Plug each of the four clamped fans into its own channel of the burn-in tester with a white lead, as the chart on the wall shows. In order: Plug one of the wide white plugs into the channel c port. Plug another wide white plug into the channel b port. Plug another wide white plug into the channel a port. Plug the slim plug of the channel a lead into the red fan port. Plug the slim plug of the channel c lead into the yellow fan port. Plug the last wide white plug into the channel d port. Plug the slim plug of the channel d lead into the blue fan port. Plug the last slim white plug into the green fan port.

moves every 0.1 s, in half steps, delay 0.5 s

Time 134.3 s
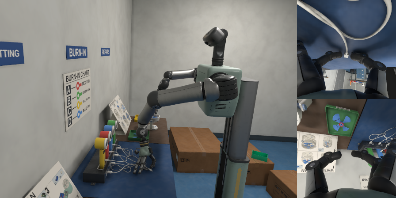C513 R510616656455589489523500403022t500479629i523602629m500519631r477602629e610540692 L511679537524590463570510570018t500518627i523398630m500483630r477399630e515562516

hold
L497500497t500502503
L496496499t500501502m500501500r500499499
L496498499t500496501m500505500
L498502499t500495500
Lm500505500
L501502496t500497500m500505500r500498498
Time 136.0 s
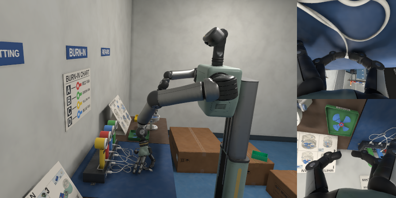C513 R510616656455589489523500403022t500479629i523602629m500519631r477602629e610540692 L510679537524590463571510570006t500514628i523399630m500490631r477400632e515562516

Lr500503502
Lt500496498i500503502m500505497r500502501
L501498498t500495497i500504503m500507496
L501492498t500492495i500505503m500512493r500501501
L503486500500498500500t500490494i500504503m500515490r500504502
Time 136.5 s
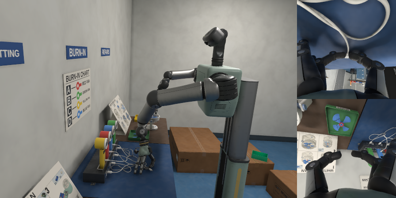C513 R510616656455589489523500403022t500479629i523602629m500519631r477602629e610541692 L510678537524590463570510570006t500515629i523406636m500491631r477410639e515562516

L500474503500492500500m500514491r500504502
L496464505501482498500t500494496i500503502m500509495r500502501
L490454510501468498500t500495497i500501500m500508496r500503502
L484448516500452500500i500499499r500504502
L481452523502438501500i500500499r500503501
L477458528502428501500t500494496i500503502m500509495e490484471
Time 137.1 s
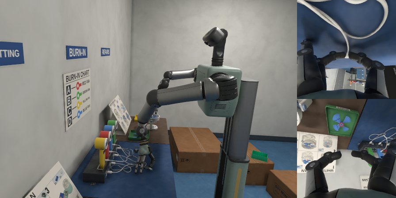C513 R510616657455589489523500403022t500479629i523602629m500519631r477602629e610541692 L510677537524590463570511571006t500514629i523412640m500491631r477412641e514560515

L476464529501422498500t500493496i500505503m500510494r500502501e493486468
L475470531503418500500t500492495i500505503m500512493r500503501e488492461
L473476532502418501500t500491494i500502501m500514491
L473478532502418501500t500490493i500501500m500515490r500503501
L472482534502418501500t500489493i500501500m500517489
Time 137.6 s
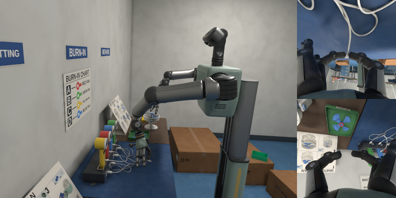C513 R510616656455589489523500403022t500479629i523602629m500519631r477602629e610541692 L506665542535590475540510591006t500514629i523413641m500491631r477419644e511555509

L474484535502418501500
L474486535502418501500t500488492i500503501m500518488
L472486537500418503500i500503501
L472488537500420503500
L472490537500418503500
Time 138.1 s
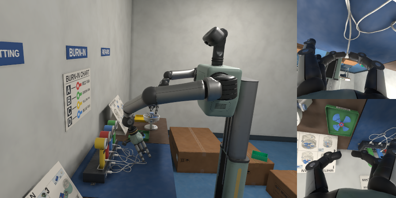C513 R510616657455589489523500403022t500479629i523602629m500519631r477602629e610540692 L499657552542590507466509594006t500514629i523418644m500491631r477422645e509554496

L471492538502416501500
L471492538502418501500
L470492540500420503500
L468494539499420502500
L467494540499418502500
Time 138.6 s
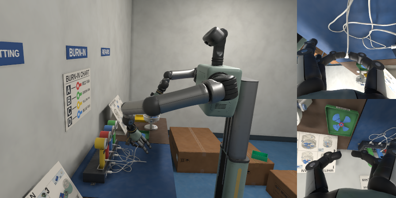C513 R510616656455589489523500403022t500479629i523602629m500519631r477602629e610540692 L490654563524591534410507544005t500514629i523421645m500491631r477422645e511562479

L465496539499418502500
L461498541499418502500
L460498539499420502500
L455498538497422503500
L452500536496426502500
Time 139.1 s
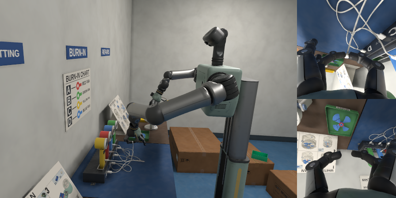C513 R510616656455589489523500403022t500479629i523602629m500519631r477602629e610540692 L480652574492591540406506467005t500514629i523422645m500491631r477423645e514571478

L456502528497440500500
L462502521499454502500
L471500513499470502500
L482498506500484500500
L492498501t500489493i500501501m500515491
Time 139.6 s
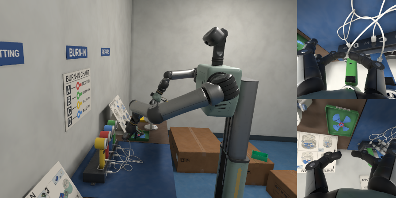C513 R510616656455589489523500403022t500479629i523602629m500519631r477602629e610540692 L468652585466591522455505411005t500514629i523422645m500491631r477423645e516576498

L498498499t500492495i500502501m500510495
Lt500493496m500508496
Li500501500
hold
Lm500509495
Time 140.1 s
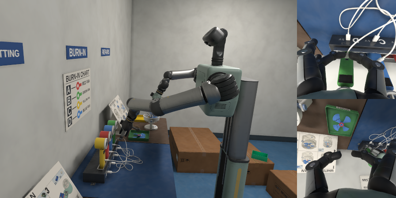C513 R510616657455589489523500403022t500479629i523602629m500519631r477602629e610540692 L459653590461592506492504400005t500514629i523422645m500491631r477423645e520573518

hold
hold
hold
hold
L503496497
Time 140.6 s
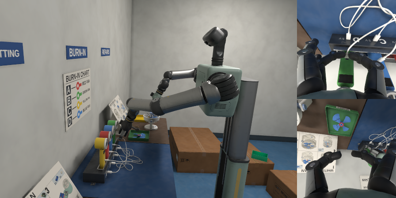C513 R510616656455589489523500403022t500479629i523602629m500519631r477602629e610540692 L458653591461592506492504400005t500514629i523423645m500490632r477423645e520572519

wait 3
L498498496502500507500
L497500495504500511500
L498502493505500509500
hold
L501500498503500503500
hold
hold
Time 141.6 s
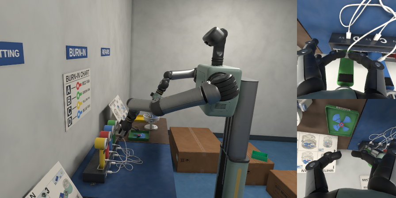C513 R510617657455589489523500403022t500479629i523602629m500519631r477602629e610540692 L457653590458590507492504400005t500514629i523423645m500490632r477423645e520573517

hold
hold
L500498497i500499500m500510494
L497498497t500492495m500512493
hold
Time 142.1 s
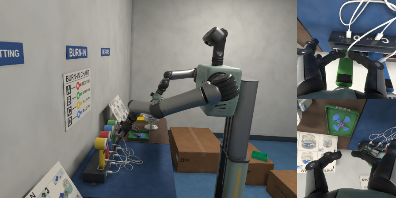C513 R510616657455589489523500403022t500479629i523602629m500519631r477602629e610540692 L457653590455589510492507401005t500514629i523423645m500490632r477423645e519575513

L498498499t500491495m500513492
L496498499
L494496498t500490494m500514491
Lt500489493m500517489
Lt500488492m500519487
Lt500486491m500521485
